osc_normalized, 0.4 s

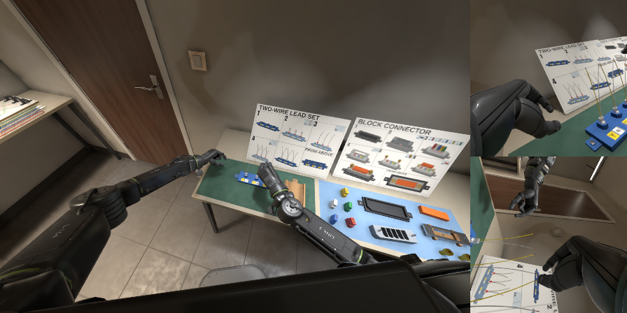R 489 -176 164, 86 -30 -41, 48 72 50, 1, tips 13 29 105, 13 49 106, 5 37 62, -9 34 55, -18 33 50. L 593 -3 97, 3 -69 -73, -73 48 -48, 8, tips 13 -24 105, 13 -54 105, 5 -37 62, -8 -34 55, -18 -33 50. Base. Camera 130 -9 695, 63 -7 -77, -11 -99 0

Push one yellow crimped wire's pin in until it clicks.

[0.101, 0.028, 0.147, 0.690, -0.029, -0.095, 0.96, 0.000, 0.000, 0.000, 0.000, 0.000, 0.000, 0.000, 0.000, 0.000, 0.000, 0.000, 0.000, 0.000, 0.000, 0.000, 0.000, 0.000, 0.000, 0.000, 0.000, 0.000, 0.79, 0.000, 0.000, 0.000, 0.000, 0.000, 0.000, 0.000, 0.000, 0.000, 0.000, 0.000, 0.000, 0.000, 0.000, 0.000, 0.000, 0.000, 0.000]
